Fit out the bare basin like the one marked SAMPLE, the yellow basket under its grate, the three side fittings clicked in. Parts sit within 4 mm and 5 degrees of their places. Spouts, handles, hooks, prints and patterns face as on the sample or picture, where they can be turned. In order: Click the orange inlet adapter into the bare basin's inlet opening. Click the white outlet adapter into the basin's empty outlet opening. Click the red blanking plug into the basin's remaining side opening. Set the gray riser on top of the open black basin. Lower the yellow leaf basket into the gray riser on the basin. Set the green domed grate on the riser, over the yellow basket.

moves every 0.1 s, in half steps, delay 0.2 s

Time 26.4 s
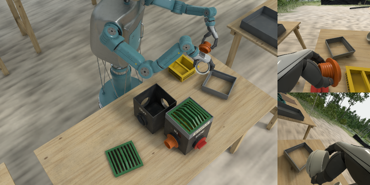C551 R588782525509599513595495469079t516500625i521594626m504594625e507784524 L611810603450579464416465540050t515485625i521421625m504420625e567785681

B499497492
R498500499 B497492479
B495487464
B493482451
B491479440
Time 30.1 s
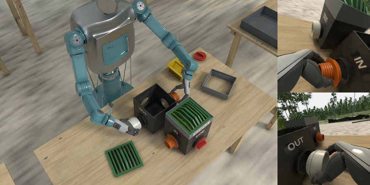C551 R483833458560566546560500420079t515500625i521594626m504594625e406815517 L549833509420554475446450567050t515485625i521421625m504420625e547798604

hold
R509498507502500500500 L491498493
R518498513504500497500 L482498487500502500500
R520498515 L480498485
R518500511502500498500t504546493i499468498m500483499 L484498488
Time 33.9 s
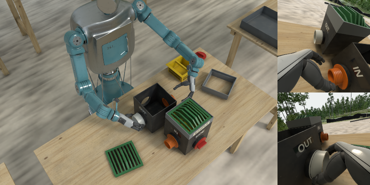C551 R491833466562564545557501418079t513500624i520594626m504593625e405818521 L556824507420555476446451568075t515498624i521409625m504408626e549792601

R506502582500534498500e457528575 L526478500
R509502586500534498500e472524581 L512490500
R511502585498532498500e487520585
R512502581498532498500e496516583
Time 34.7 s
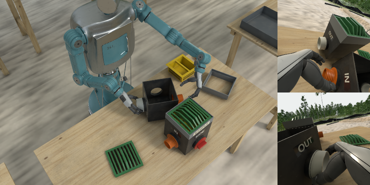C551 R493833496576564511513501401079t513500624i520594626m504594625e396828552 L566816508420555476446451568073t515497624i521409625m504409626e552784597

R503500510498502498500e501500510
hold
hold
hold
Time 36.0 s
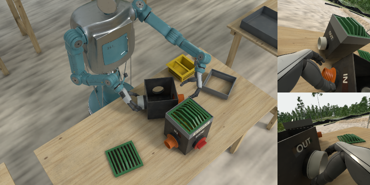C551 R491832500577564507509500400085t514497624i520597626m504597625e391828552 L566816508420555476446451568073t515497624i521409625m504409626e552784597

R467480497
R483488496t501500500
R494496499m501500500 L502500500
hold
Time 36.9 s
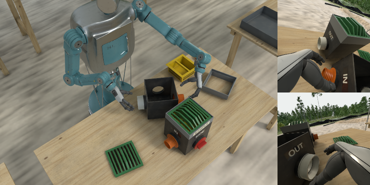C551 R481827499577564507508501400096t515488623i521606624m504606625e381826549 L566816508420555476446451568073t515497624i521409625m504409626e552784597

R522448474502500514500t500515501i500486501m500488500 L523506531519490495500t500489500i500511500m500512500
R534432469500500516500t500512500i500488500m500488500 L529510542523486494500t500489500i500511500m500512500
R548420469498500516500t500513500i500488500m500488500 L540510551529484492500t500490500i500512500m500513500
R558416471496498517500t500513500i500489500m500488500e606462401 L547510556531484491500t500490500i500512500m500511500
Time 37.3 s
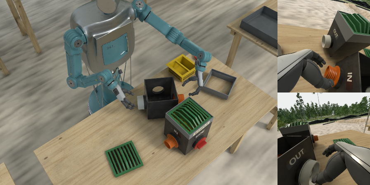C551 R483821496573568507508502400077t515502624i521592625m504596625e388826543 L568817511422558477442447562055t515488625i521419626m504419626e553784599

R570422471496498515500t500512500i500488500m500488500e595444395 L555508558533484491500t500491500i500506500
R579432472496498513500t500510500i500488500m500488500e584432400 L560510562533482491500t500498499i500503499m500503499
R589446470495498509500t500509500i500487500m500488500e579426417 L566508565533482489500t501485496i500512497m500506498
R595460470497498509500t500509500i500494500m500488500e570420427 L571508570533484489500t500497500i500501500m500501500
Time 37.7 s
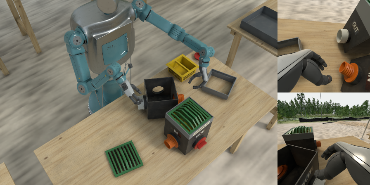C551 R497803489564577506509501400044t515519624i521575626m504579625e409819523 L580820524429568483431438539028t515476625i521432626m504433626e557781603

R593476470499498506500t500505500i500494500m500490500e560422440 L574506574533484491500t501491498i500504499m500503499
R583486473501500506500t501509498i500492498m500497499e550428454 L574506576533484491500t500504502i500495502m500497501
R564494480501500504500t500501500i500497500m500498500e534442469 L571504580533482489500i500497501
R542498486500500502500t500505499i500496499m500498500e519458479 L565504581532482487500
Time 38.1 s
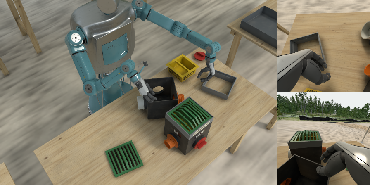C551 R516796482558581506510500401022t515528624i521565626m505565625e424803508 L595822540436576491424437514016t516468623i521437624m504436625e559774603

R521500493t501516495i499490497m500493498e506480489 L557504584532482487500
Rt500501500i500499500m500499500 L547502584533484489500
Rt500495502i500506502 L539502585531482489500
Rt499491503i500508502 L531502586530482487500
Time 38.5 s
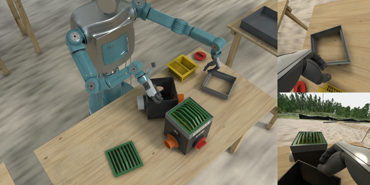C551 R524795480557582506510501400004t516539622i521555623m505561624e430793503 L608823558443582502418443490024t515472625i521434625m504433626e561767602

L525502585530482487500
Ri500501500 L517500584532482487500
L510500581530482487500
L504502582530482487500e512510551
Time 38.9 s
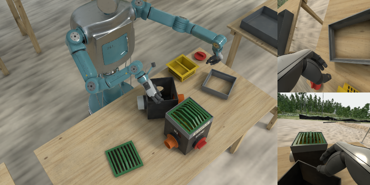C551 R524795480557582506510500400018t515531624i521563625m504563625e430793503 L615823576449585513417455467024t515472625i521434625m504433626e563768608

R500500500 L498502581530480487500
L494504578530480487500
L491506572530480487500
L488510569531482489500
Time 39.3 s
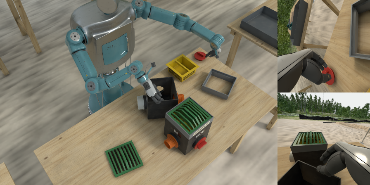C551 R524795480557582506510500401018t515530625i521563626m504563625e430793503 L616824594454585525420472447024t515472625i521434625m504433626e565770618

L487512559529482490500e500504524
L487516546525484490500e502492516
L489514532517488491500e505492507
L494512517511492494500e500498498
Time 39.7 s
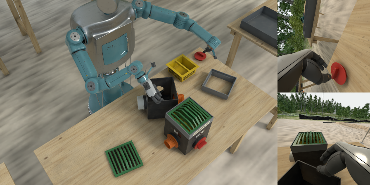C551 R524795480557582506510501401018t515530625i521563626m504563625e430793503 L613826608457582537426492433024t515472625i521434625m504433626e566773625

L497508507e499502494
Le501500496
L500500500500500500500
hold
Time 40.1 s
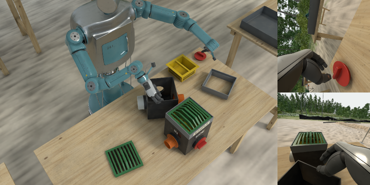C551 R524795480557582506510500400018t515530625i521563626m504563625e430793503 L612828611458581541429499429024t515472625i521434625m504433626e566772626

L500500500
L498506500
L496516503500498500500
L493528505502496500500
L489538510502496500500
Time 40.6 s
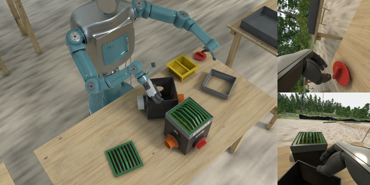C551 R524795480557582506510500400018t515530625i521563626m504563625e430793503 L612828612458581541429500429024t515472625i521434625m504433626e566772626

L489542510
L491538509500498500500
L493532507
L495526505
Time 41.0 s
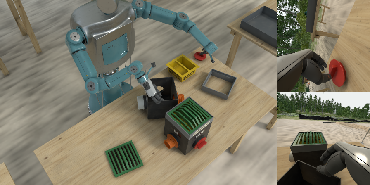C551 R524795480557582506510500401018t515530625i521563626m504563625e430793503 L610835613458581541431500428024t515472625i521434625m504433626e565775626

L496518503
hold
hold
hold
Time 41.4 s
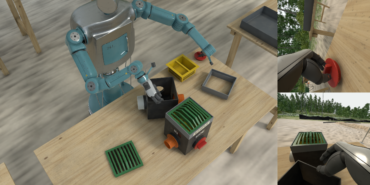C551 R524795480557582506510500400018t515530625i521563626m504563625e430793503 L609841614457581541431500427024t515472625i521434625m504433626e564778626

Lt500496500i501502500m500503500
Lt500494500i501504500m500506500
Lt500494500i500504500
Lt500495500i500505500m500506500
Lt499500500i500506500m500506500
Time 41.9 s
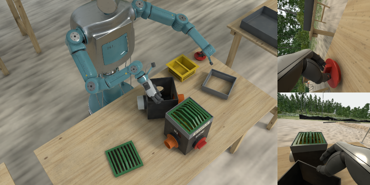C551 R523795480557582506510500401018t515530625i521563626m504563625e430793503 L609841614458581541432501427018t516469625i521436625m504436626e564778626

Li500506500m500506500
Lt500500499i500508499m500506499
Li500508499m500501499
Li501508499
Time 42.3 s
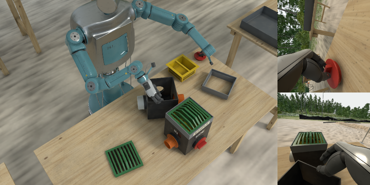C551 R523795480557582506510500400018t515530625i521563626m504563625e430793503 L609841614458581541432501427012t515468625i521439626m504443626e564778626

Li501507499
L498504500498500502500t500492498i500506498m500503499
Lt501486496i499509496m501505498
L498502498t501481494i499511495m501507498
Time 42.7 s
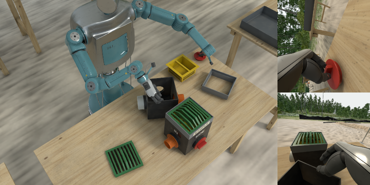C551 R523795480557582506510500401018t515530625i521563626m504563625e430793503 L609840615458581541432501427011t516470625i521444627m504444625e564778626

L498486498
L500470500498500500500
L498456500488500502500t501488496i499507497m500504497
L494450499476502504500
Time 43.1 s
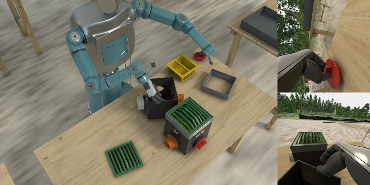C551 R524796480557582506510501400018t515530625i521563626m504563625e430793503 L609840614457581540431500427007t516468624i521446625m505445625e564777627

L485450494466502505500t501486496i499508497m500505498
L476454487462500506500t501484495i500509496m500506498
L469456480463500508500t501483495i500511496
L462458475463500510500
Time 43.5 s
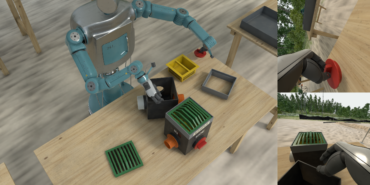C551 R524795480557582506510500401018t515530625i521563626m504563625e430793503 L607830613456585528431488429007t516468624i520445625m504445625e566772638

L455460468461498510500m500507497
L448462463463496512500e494476543
L439466457464494516500
L432470450464492518500
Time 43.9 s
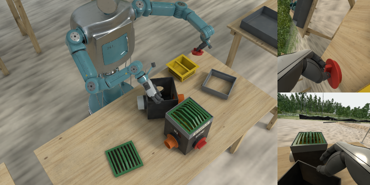C551 R524795480557582506510501401018t515530625i521563626m504563625e430793503 L600823608452587508432468434007t516467624i521446625m504445626e565768650

L427474444464490518500
L422478441466490517500
L417484436468490519500
L415490434469488521500
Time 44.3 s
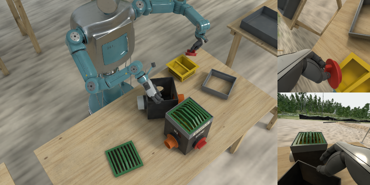C551 R524795480557582506510501401018t515530625i521563626m504563625e430793503 L585815596443580480440443444007t516467624i521446626m503446626e564764657

L415498432471486521500
L415504434471484521500
L413512432471482521500
L413518434473482520500
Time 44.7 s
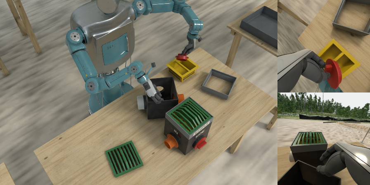C551 R524795480557582506510501400018t515530625i521563626m504563625e430793503 L567812582436565459453425454007t516467624i521446626m503446626e563765659

L413526434473482520500e498518498
L415534434473480520500
L419542435471480521500
L422548439471480521500t500483494i499510496m501507496
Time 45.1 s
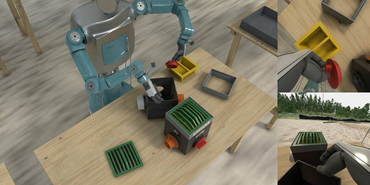C551 R524795480557582506510500400018t515530625i521563626m504563625e430793503 L549814567435546440469411466007t516467624i521446626m503446626e562768660

L427556444473480520500
L433562445472480518500
L444564452472480516500
L457558458476482516500
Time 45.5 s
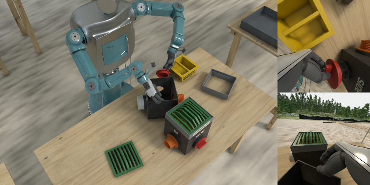C551 R524795480557582506510500400018t515530625i521563626m504563625e430793503 L533823554439523424487403481007t516467624i521446626m504446625e560777658

L475544467481488511500
L488530475487492506500
L496516486494494503500t500486496i499508497
Lt500489497i499506498m501506497
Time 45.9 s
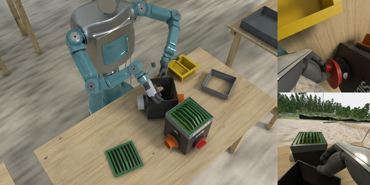C551 R524795480557582506510500400018t515530625i521563626m504563625e430793503 L524833545447503415499400497007t516467624i521446626m504445625e556790655

hold
hold
R502512502 L503500495500502498500m500506497
R506524501 L505498491501502496500
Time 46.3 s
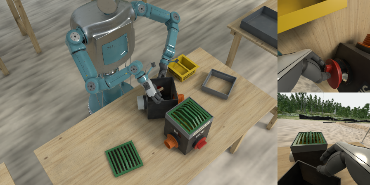C551 R524795480557582506510500401018t515530625i521563626m504563625e430793503 L523835543449500414500400500007t516468624i521445626m505446625e555792654

R510536502 L504498489501502494500
R512542502 L502498490501502494500
R513544504
R512540502
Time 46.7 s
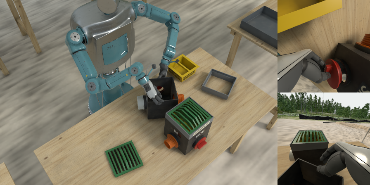C551 R525800480557582506510500400018t515530625i521563626m504563625e430795504 L524835542448502414497400499007t516468624i521445626m504446625e555792653

R510534502 L502500500
R508526501
R504514499
hold
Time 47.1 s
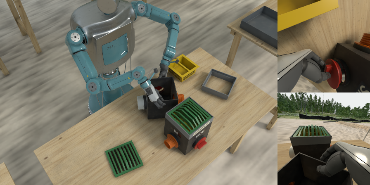C551 R527808481557582506510501401018t515530625i521563626m504563625e430798506 L524835541448503415496400499007t516468624i521445626m504446625e555792652

hold
hold
Rt500506500i500495500m500495500 L499500496498500498500
L499500490
Rt500506500i500494500m500495500 L498500486
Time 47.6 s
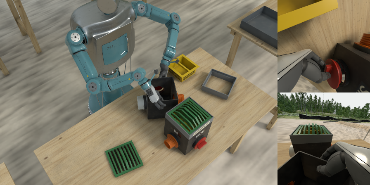C551 R528810481557582506510500401018t515530625i521563626m504563625e430799507 L524835541448503415496400499007t516468624i521445626m504446625e555792652

Rt500505500i500494500m500495500 L500500486
Rt500505500i500494500m500495500 L502500486
Rt500500499i500494500m500495500 L502500486
Rt500499499m500495500 L502500486
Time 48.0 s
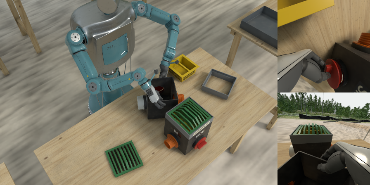C551 R528810481557582506510500401005t515537625i521557626m505557625e430799507 L524835538448502415495400500007t516468624i521445626m504446625e555794650

Rt501509498i500495498m500499499 L500500486
R501502506t501517495i499492496m500498498 L500498488
R500502512t502522493i499490495m500497497 L499498490
R498504516t502518493i499488494m500495497 L499498490t499486496i500507497m500507497
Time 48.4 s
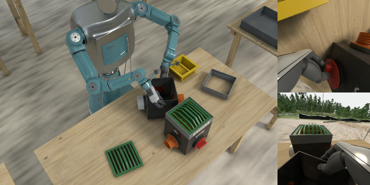C551 R528810480557582506510500400001t515537625i521552626m504553626e430799507 L525835535448502415495400500007t516468624i521445626m504446625e554795647

R499504518500500500500t501514494i499485493m500492496 L498498488t500484495i500508497m500507496
R499506522t501512495 L498498486t500482494i500508496m500508496
R502508524t501511496i498484494m500490495 L500498484i500508497
Rt501513494i498484494m500492496 Lm501507496
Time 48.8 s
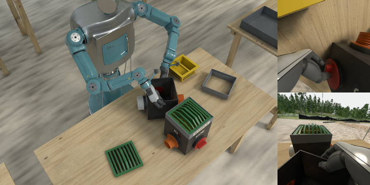C551 R527810481557582505509499400000t516544623i522557626m504557626e429800508 L524835534448503415495400499007t516468624i521446625m504446625e554796646

L500496488
R506512511t501512495 L501496496
R506508499m501489496 L503496504
R505504491 L505496507498498498500
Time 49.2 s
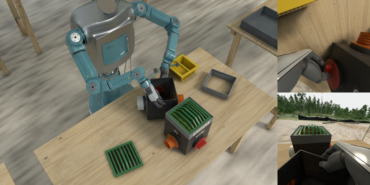C551 R527809482558581503508498400000t516546622i521559627m503560626e429800508 L524835534448503415496400499007t515468624i521446625m504446624e554796645

R504500487t502514494i499484494m501492497e499488490 L503498510
R502500486t502515494i499487495m501495498e499488492
Ri499490496 L501500506
R499500490
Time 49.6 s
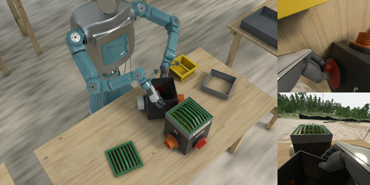C551 R528810481557582506510500400000t515541624i521555626m504555625e430799507 L525834535449502414495400500007t516467624i522445626m504446625e554795647

hold
hold
R497500494t501509497i500495499m500499500 L498504502500502500500t499492497i499505498m500504498
R498500498t500501500i500501500m500501500 L498504500t501500500i500501500m500501500
R498500500t500499500 Lt500501500i500499500m500499500
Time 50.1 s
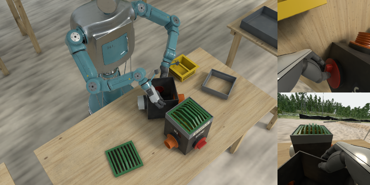C551 R528810481557582506510501401000t515540624i521554626m504555625e430798507 L525834535449502414495400501007t517467624i522445626m504446625e554795647

R498498498t500499500i500502500m500502500 L501500504t500501500i500498500m500498500
R494486499t500498500i500502500m500502500 L505498518t500502500i500497500
R490468498i500503500m500503500 L507498533t500503500i500497500m500497500e508476529
R481450497500504500500t500492499i500509500m500508500 L511496545501502496500t499506500i500491500m500491500
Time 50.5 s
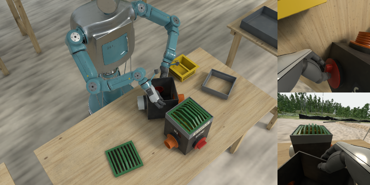C551 R528810481557582506510500400003t515538625i521555626m504556625e430798507 L525835535448502415495400501011t517469625i522443626m504444625e554795647

R473442492500510500500t500487499i500513499m500513500 L511492547504506489500t499503500
R448452479500520500500t500483499i500516499m500517500 L511482531507512481500t499501500m500494500
R424468465500530500500t500482500i500517500m500518500 L507472509510516474500t499499500
R408488455500534500500t500482500i500518500m500518500e453508481 L509464493512520470500
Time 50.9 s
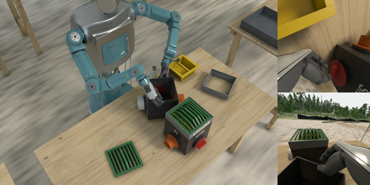C551 R524801480557582504506500400019t515530624i521564626m504564625e429796505 L527834544447505416491400499023t516474625i522435626m504436625e556789654

R406502452500534500500t500482500i500518500m500518500e447510484 L512464486511520468500i499500500
R407514447498536500500t500482500i500517500m500517500e446514490 L518466483511522468500
R411522447498536500500t500485500i500513500m500514500e447516496 L522466485510522470500
R413532448498536500500i500509500m500508500e449518500 L530470487510522470500
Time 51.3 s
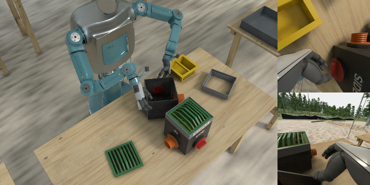C551 R509797472557582492487500401058t515511624i521583625m504585625e421797501 L528828544440521423474404495024t515473625i522433626m504434625e559785650

R416536450496538503500i500504500e452516501 L537474488510522470500
R418542450496538503500 L543478491510522470500
R420546451496538501500 L550482495508524471500
R420550453496538503500 L559488499508524471500
